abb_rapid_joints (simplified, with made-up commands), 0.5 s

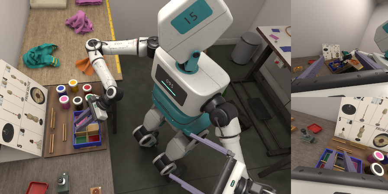R joints 81 38 -92 122 -147 93 96, 541 -161 109, 72 -16 -68, -21 -98 0, 30. L joints 17 53 43 113 -49 87 -1, 352 296 424, 39 -92 -7, -83 -39 40, 128. Torso joints 314. Base. Camera 646 393 1042, -42 -45 -79, -81 57 10
T_ROB_R: MoveAbsJ [81.3,38.1,-91.6,121.5,-146.7,92.9,95.7], v10, fine, tool0;
T_ROB_R: g_MoveTo 29.7;
T_ROB_L: MoveAbsJ [17.1,53.3,42.9,113.4,-48.8,86.8,-0.8], v10, fine, tool0;
T_ROB_L: g_MoveTo 128.0;
Set_torso [314.4];
Set_base [0.0,0.0,0.0];

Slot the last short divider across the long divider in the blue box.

T_ROB_R: MoveAbsJ [82.1,56.9,-92.1,120.9,-141.3,61.5,68.1], v200, fine, tool0;
Set_base [-0.2,0.0,0.0];
